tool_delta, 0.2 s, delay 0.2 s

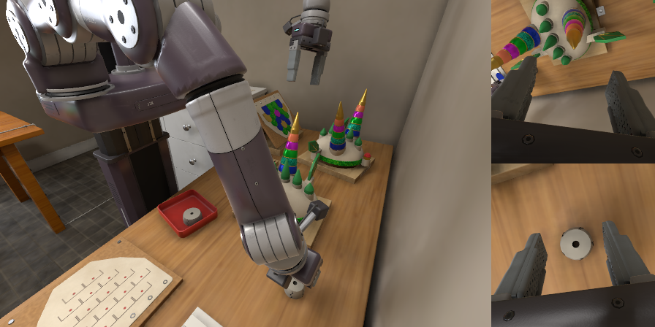R 94 417 281, 30 88 37, 79 -1 -62, 57. L 154 123 645, -14 97 -22, 89 22 39, 70. Base. Camera 1251, -1 51 86, 100 3 0

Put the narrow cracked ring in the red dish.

R480499536 L500500500 B500500500
